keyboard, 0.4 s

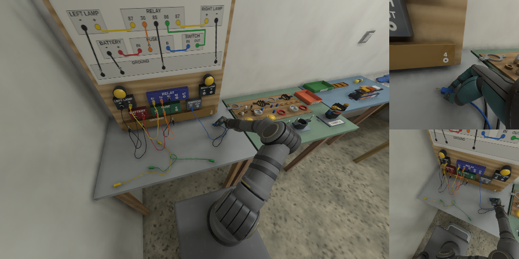R 147 658 644, -64 74 19, 29 0 96, 3, tips 14 25 104, 15 44 106, 5 37 58. Base. Head -15 48. Camera 669, 0 74 67, 100 0 0

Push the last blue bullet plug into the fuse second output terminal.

> a1 r17 s3 e1 x3 thumb 1 -1 1 index 0 2 1 middle 0 0 -3
